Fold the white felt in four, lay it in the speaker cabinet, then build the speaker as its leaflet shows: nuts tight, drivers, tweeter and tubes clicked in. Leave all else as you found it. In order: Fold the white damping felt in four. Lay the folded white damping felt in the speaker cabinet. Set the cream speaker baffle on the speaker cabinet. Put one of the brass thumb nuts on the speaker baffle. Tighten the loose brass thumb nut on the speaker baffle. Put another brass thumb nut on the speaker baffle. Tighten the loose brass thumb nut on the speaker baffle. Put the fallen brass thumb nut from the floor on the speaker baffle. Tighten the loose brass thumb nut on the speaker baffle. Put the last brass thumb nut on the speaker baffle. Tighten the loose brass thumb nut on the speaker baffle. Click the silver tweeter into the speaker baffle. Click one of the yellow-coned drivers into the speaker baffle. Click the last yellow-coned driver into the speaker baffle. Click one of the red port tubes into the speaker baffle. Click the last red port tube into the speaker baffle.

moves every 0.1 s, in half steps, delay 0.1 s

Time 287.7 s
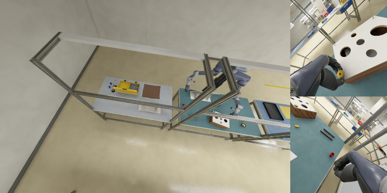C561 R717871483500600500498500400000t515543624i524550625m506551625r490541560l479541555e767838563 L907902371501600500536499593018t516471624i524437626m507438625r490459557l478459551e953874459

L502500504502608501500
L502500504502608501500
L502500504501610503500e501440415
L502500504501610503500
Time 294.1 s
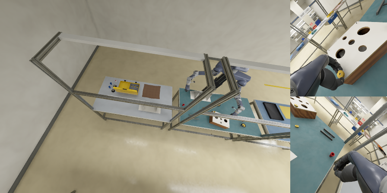C561 R717871483500600500498500400000t515543624i524550625m506551625r490541560l479541555e767838563 L907902371500600500560500580018t515470624i524437626m506438625r490458556l478459551e958871458

L502500504502606501500
L502500504502608501500
L502500504500608500500e484440408
L502500504500608500500
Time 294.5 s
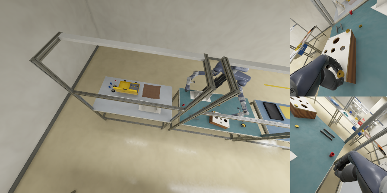C561 R717871483500600500498500400000t515543624i524550625m506551625r490541560l479541555e767838563 L907902371500600500599500513018t515470624i524437626m506438625r490458556l478459551e962859444

L503500502503606499500
L503500502503606499500
L504500505501606498500
L504500505501608498500e415444430
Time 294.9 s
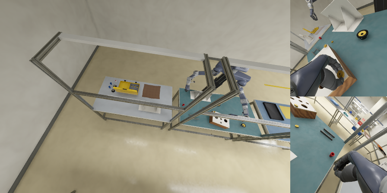C561 R717871484500600500498500400000t515543624i524550625m506551625r490541560l479541555e767838563 L907902370499600499579500438018t514470624i524437626m506438625r490458556l478459551e952847425

L505500503501608498500
L505498503501598498500
L503498502501562498500
hold
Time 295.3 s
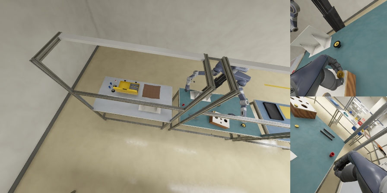C561 R717871483500600500498500400000t515543624i524550625m506551625r490541560l479541555e767838563 L907902371499600500517500401018t514471624i524437625m506438625r490458556l478459551e935838413

hold
hold
Lt502488497i499509498m500505499r500499500
L505500503500490500500t501496499i500503499m500502499
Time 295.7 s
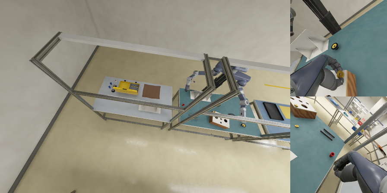C561 R717871484500600500498500400000t515543624i524550625m506551625r490541560l479541555e767838563 L907902371499600500513500401018t514471624i524437625m506438625r490458556l478459551e933837412

L505500503500454500500t500501500i500499500m500499500r500501500
L506500502501416498500t500502500i500498500m500498500r500501500e555520526
L504500501500396500500t501503500i500496500m500497500
L502500501500392500500m500498500
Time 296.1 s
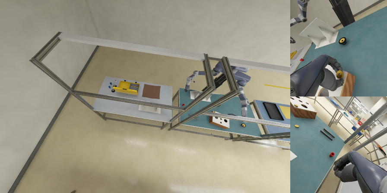C561 R717871483500600500498500400000t515543624i524550625m506551625r490541560l479541555e767838563 L908902371500600500552500414023t513473624i524436626m507434625r490459556l478459551e940840415

L500498500500392500500i500497500m500500499e577550572
L499498502499392502500
L499496502501392503500
L499496502501392503500e543554591
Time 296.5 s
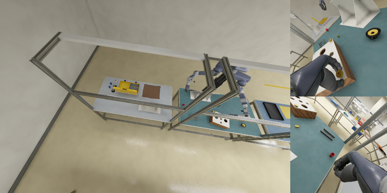C561 R717870483500600500498500400000t515543624i524550625m506551625r490541560l479541555e767838563 L908903371501600500597499477027t513475624i524433625m507432625r490459556l478459551e957850430

L502498501499392502500m500502499
L501498503499394502500
L499496502499396502500
L499496502500398500500
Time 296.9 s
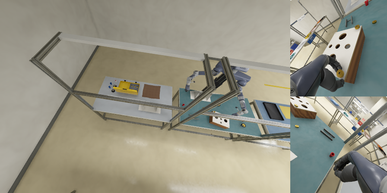C561 R717870483500600500498500400000t515543624i524550625m506551625r490541560l479541555e767838563 L908903371500600500584500554028t513475624i524432626m507433625r490459556l478459551e963862449

L499498502500398500500
L500500500500396500500t501500500m500499501r500500503l500500502e454542523
L502500501500394500500r500501504l500501503
L502500501500394500500t501499500r500499505l501502506
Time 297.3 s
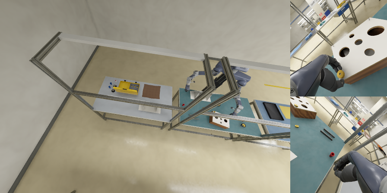C561 R717870483500600500498500400000t515543624i524550625m506551625r490541560l479541555e767838563 L907902371499600500522500598027t514475624i524432626m507433625r490459558l478459552e957872459

L502500501501394498500t501499500r500501506l501502505e442514457
L501502503501394498500l500500503
L502502501501394498500r500501503l500500502e445488423
L502502501503398499500r500500502l500500502
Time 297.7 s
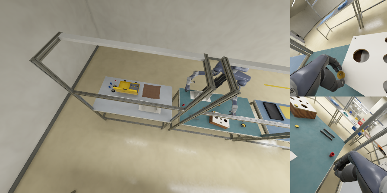C561 R717871483500600500498500400000t515543624i524550625m506551625r490541560l479541555e767838563 L907902371498600499446500584027t515474625i524432626m507433625r490460564l478460558e944876453

L502498501502434497500
L501500503502474497500
L502500504
hold
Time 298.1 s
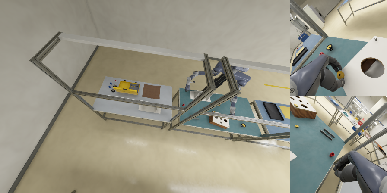C561 R717871483500600500498500400000t515543624i524550625m506551625r490541560l479541555e767838563 L907902371500600499417500556027t515475625i524432626m507433625r490460566l478461559e936874442

hold
hold
hold
L500502500
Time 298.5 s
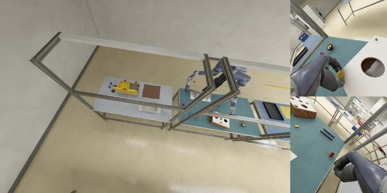C561 R717871484500600500498500400000t515543624i524550625m506551625r490541560l479541555e767838563 L907902371500600500417500556027t515475625i524432626m507433625r490460566l478461559e936874442

hold
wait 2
Lt500494500i500506500m500505500
hold
Lt500499500i500506500m500505500
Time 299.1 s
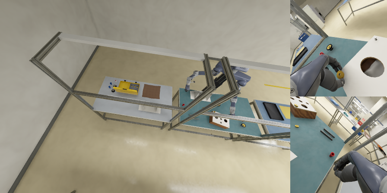C561 R717871484500600500498500400000t515543624i524550625m506551625r490541560l479541555e767838563 L907902371500600500417500556025t515474625i524433626m507433625r490460566l478461559e935874442

Li500504500
Lt501492498i499504499m499503499
Lt502484496i499506498m499505498r500500497l501500498
Lt502478494i498508497m499507497
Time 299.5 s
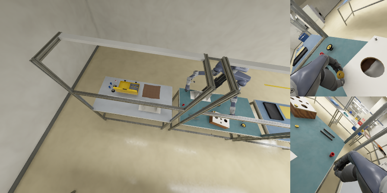C561 R717871483500600500498500400000t515543624i524550625m506551625r490541560l479541555e767838563 L907902371500600500417500556021t515473625i524438626m507437625r490460566l478461559e935874442

Lt502480494r500500497l501500497
Li498509497m500507497r500500497l501500497
Lm500508497
Li499510497r500500497l500500498
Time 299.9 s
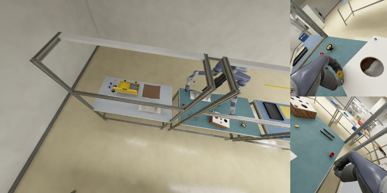C561 R717871484500600500498500400000t515543624i524550625m506551625r490541560l479541555e767838563 L907902371500600500417500556018t514471624i524437626m506438625r490460562l479461556e935874442

Lr500500497l500500498
L504498501500520500500
L504500501500562500500m500507497r500499497l500499498e540510541
L504500501499594502500
L503500502499606502500e555510569
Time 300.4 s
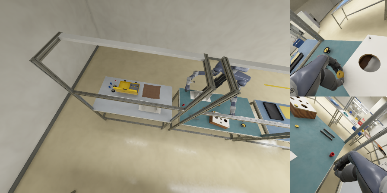C561 R717871483500600500498500400000t515543624i524550625m506551625r490541560l479541555e767838563 L907903371500600500431500572018t515471625i524438626m506439625r490460558l479460553e939875446

L502500501500608500500r500499499l500499499
L502500501500608500500e557484537
L502500501500606500500
L502500501499606502500r499499499l500499499
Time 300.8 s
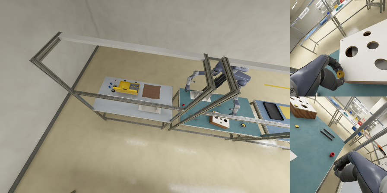C561 R717870484500600500498500400000t515543624i524550625m506551625r490541560l479541555e767838563 L907903371500600501503499600018t515471624i524437626m506438625r490459557l478459552e951875458

L503500502501608503500
L503500502502608501500
L503500502500608500500
L502500501501608503500
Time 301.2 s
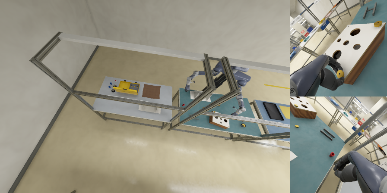C561 R717871484500600500498500400000t515543624i524550625m506551625r490541560l479541555e767838563 L907903371501600501574499567018t515470624i525437626m506438625r490458556l478458551e963865454

L503500502501606503500
L502500504499606502500e472444408
L502498504500608500500t500483495i498512496r500499500
L503498502501608498500
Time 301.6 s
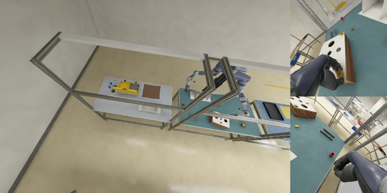C561 R717871483500600500498500400000t515543624i524550625m506551625r490541560l479541555e767838563 L907903371500600499600500495018t515470624i524437626m506438625r490458556l478458551e961854437

L502498501501608498500
L502498501500608500500
L503498502500608500500e410448434
L503498502501606498500
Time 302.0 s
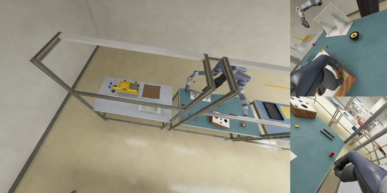C561 R717871483500600500498500400000t515543624i524550625m506551625r490541560l479541555e767838563 L907903371499600499565500424018t514470624i525437626m506437625r490457556l478458551e946843419

L502498501501586498500
L503498502501544498500
L503498502
hold
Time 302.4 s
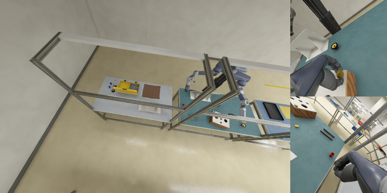C561 R717871483500600500498500400000t515543624i524550625m506551625r490541560l479541555e767838563 L907903371500600500512500401018t513470624i525437626m506437625r490457556l478458551e933837412

L503498502500500500500t503483495m500508497
hold
hold
Lt502490497i498506498m500505498
L503498502500490500500t500499500i500501500m500501500
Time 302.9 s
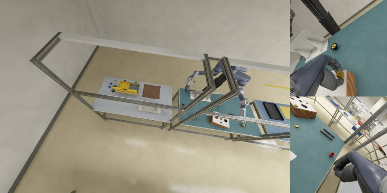C561 R717871484500600500498500400000t515543624i524550625m506551625r490541560l479541555e767838563 L907903371500600500511500401018t514470624i525437626m507437625r490457556l478458551e932836412

L503498502500454500500t500501500i500499500m500499500
L503500502498414499500t500502500i500497500m500497500e560522525
L503500502500396500500t501503500i500496500m500497500
L501500503499392502500
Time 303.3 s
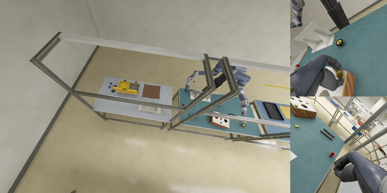C561 R717871483500600500498500400000t515543624i524550625m506551625r490541560l479541555e767838563 L907903371501600500542500409022t513472624i525436626m507434626r490457556l478458551e939839415

L499500502499390502500t500502500e583550571
L500500500499392502500
L499500502499392502500m499500499
L499500502499392502500e548554591
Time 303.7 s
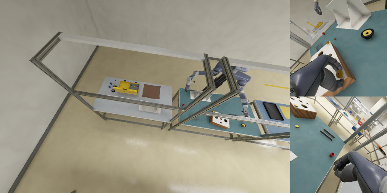C561 R717870483500600500498500400000t515543624i524550625m506551625r490541560l479541555e767838563 L908903371501600500594499466027t513475624i525433626m507432626r490457556l478458551e957849429

L500500500499392502500
L500500500499392502500i500499500
L500500500499394502500
L499500502499398502500
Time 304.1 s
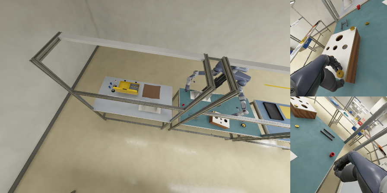C561 R717870484500600500498500400000t515543624i524550625m506551625r490541560l479541555e767838563 L908903371501600500589499545027t513475624i525433626m506432625r490457556l478458551e964860449

L499500502499400502500i500499500e474542540
L500498500500398500500
L502498501500396500500
L502498501500394500500t501500500r500502503l500502503
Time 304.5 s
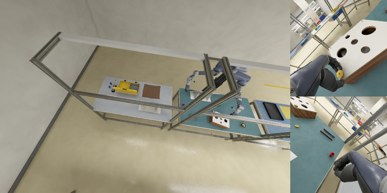C561 R717870483500600500498500400000t515543624i524550625m506551625r490541560l479541555e767838563 L907903371500600500534500594027t513475624i525432626m506432625r490457556l478458551e959870458

L502500501501394498500i499500500m501500501r500502506l500501503e440520461
L502502501501394498500r500501504l501502506
L502500501501394498500r500500503l501501503e440492427
L501500503501396498500t501499500r500500502
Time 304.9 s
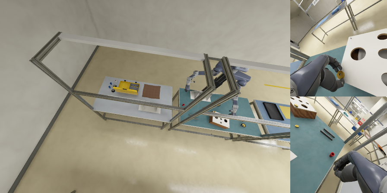C561 R717871484500600500498500400000t515543624i524550625m506551625r490541560l479541555e767838563 L907902370499600500456500590028t514475624i524432626m506432625r490459561l478460554e945876452

L501498503501428498500l500500502
L499500504501470498500r500500502
Lr500500502
Lr500500502l500500501
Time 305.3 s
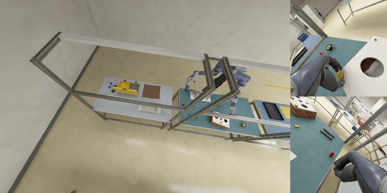C561 R717871483500600500498500400000t515543624i524550625m506551625r490541560l479541555e767838563 L907902371500600499417500556027t514475624i524432626m507432626r490459563l478460557e936874442

L502500501l501500501
Lr500501501
Lt500495500i500506500m500506500r500501502l501501501
hold
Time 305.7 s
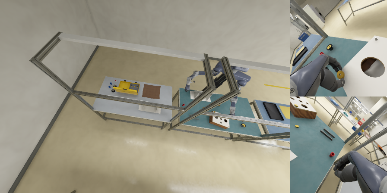C561 R717871484500600500498500400000t515543624i524550625m506551625r490541560l479541555e767838563 L907902371500600500417500556027t515474624i524432626m507432626r490459565l479460559e936874442

Lt501500500i500506500m500506500r500500501
Lt501501500i500506500m500501500
Lt501493498i499503499m499504498r500500499
Lt501485496i499505498m499506497r500500497l500499498
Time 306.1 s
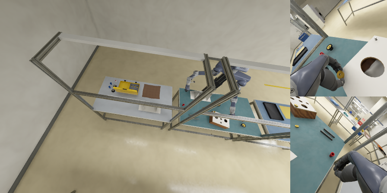C561 R717871484500600500498500400000t515543624i524550625m506551625r490541560l479541555e767838563 L907902371500600500417500556022t515474625i524437626m507437626r490460566l479461559e936873442

Lt501483495l501500497
Lt501486497i499505498r500500497
Li499506498r500500497l501500497
Lt502487497m500506498r500500497
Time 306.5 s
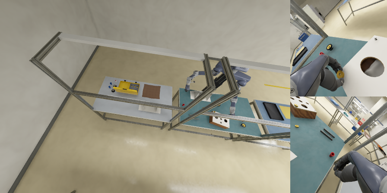C561 R717871484500600500498500400000t515543624i524550625m506551625r490541560l479541555e767838563 L907903371500600500417500556019t514471624i524437626m506438625r490460563l479461557e936874442

Li499507498r500500497l500500498
Lt502486496r500500497l500500498
L503498499500516500500l500500498
L503500499500558500500t502485496r500499498l500499498e537506534
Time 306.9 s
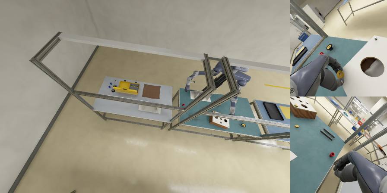C561 R717871484500600500498500400000t515543624i524550625m506551625r490541560l479541555e767838563 L907903371500600500417500556019t514472624i524438625m506438625r490460560l479461554e936874442

L503500499500592500500t502484495m500507497r500499498
L503498502500604500500t502482495i498508497l500499499e560508566
L502500501500606500500r500499499l500499499
L502500501499606502500t500483495i498510497e561484542
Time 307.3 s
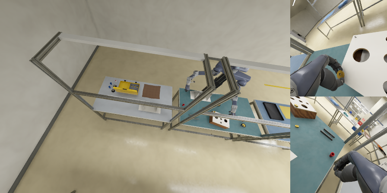C561 R717871484500600500498500400000t515543624i524550625m506551625r490541560l479541555e767838563 L907903371500600501462500592018t516471624i524437625m506439625r490460557l479460552e946875452

L502498501499606502500r499499499l500499499
L502500501499604502500
L501500503500602500500
L502500504502602501500r500498499
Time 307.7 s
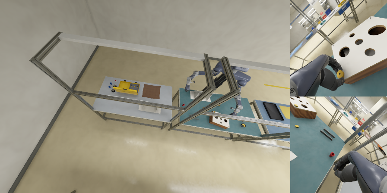C561 R717871483500600500498500400000t515543624i524550625m506551625r490541560l479541555e767838563 L907903371501600500539500592018t515471624i523437625m506439625r490459556l478459551e959870458

L503500502502602501500
L503500502501604503500
L501498503501596503500
L501498503499558502500t498484495
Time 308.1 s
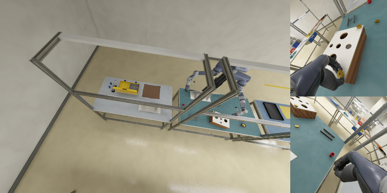C561 R717871483500600500498500400000t515543624i524550625m506551625r490541560l479541555e767838563 L907903370501600500592500540018t516470624i523436626m506438625r490457556l478458551e965859447

hold
L502498504500504500500
hold
hold
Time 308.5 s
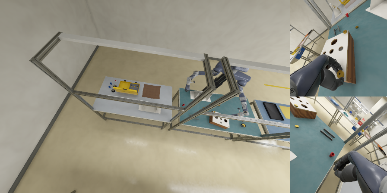C561 R717870483500600500498500400000t515543624i524550625m506551625r490541560l479541555e767838563 L907903371500600499599500515018t515470624i524437626m506438625r490457556l478458551e963856442

L502498501500522500500t500481494i499512496m499510496
L502498501500544500500t502470488i498518493m499515493r500500501e485472457
L502498501501552498500t503467485i497520492m499517492
L502498501501552498500t503466485
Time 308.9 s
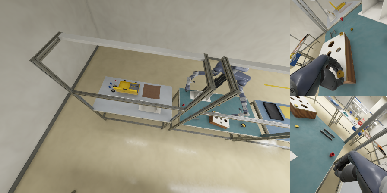C561 R717870483500600500498500400000t515543624i524550625m506551625r490541560l479541555e767838563 L907903371499600499600501499017t514470624i524437625m506438625r490457556l478458551e962854438

L502498504500552500500i496520492r500500499
L502498504500548500500
L502498504500530500500
L502498504500512500500
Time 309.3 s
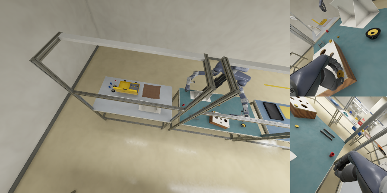C561 R717871483500600500498500400000t515543624i524550625m506551625r490541560l479541555e767838563 L907903370500600500593500462016t514469624i524437625m505439625r490457556l478458551e956848428

hold
hold
L503498502500520500500
L502498504500540500500
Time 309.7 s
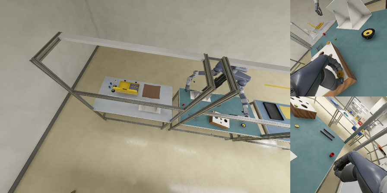C561 R717871483500600500498500400000t515543624i524550625m506551625r490541560l479541555e767838563 L907903370499600500590501457016t514469624i524437625m505439625r490457556l478458551e955848427

L502498504501548498500e461470460
L502498504499546497500
L505498503498530499500
hold
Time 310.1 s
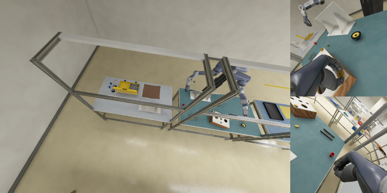C561 R717871483500600500498500400000t515543624i524550625m506551625r490541560l479541555e767838563 L907903370500600500573500431016t517470624i524437626m505440625r490457556l478458551e948843420

L505498503t498466485i496522492m500513494
hold
L505498503501504498500
L502498504501520498500
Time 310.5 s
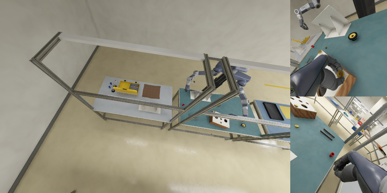C561 R717870483500600500498500400000t515543624i524550625m506551625r490541560l479541555e767838563 L907903370499600500569500428016t517469624i524436626m505440625r490457556l478458551e947842419

L502498504500538500500t498467485i497522491m501515493
L502498504500548500500
L504498505498546499500
L505498503499530497500t495467485m500513493
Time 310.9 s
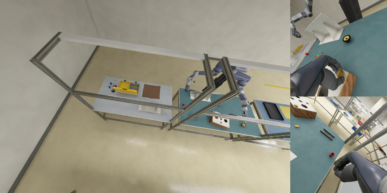C561 R717871483500600500498500400000t515543624i524550625m506551625r490541560l479541555e767838563 L907903370499600500550501414015t518469624i524437626m505441625r490457556l478458551e941840416

L507498504
hold
hold
L507498504500514500500t493467485
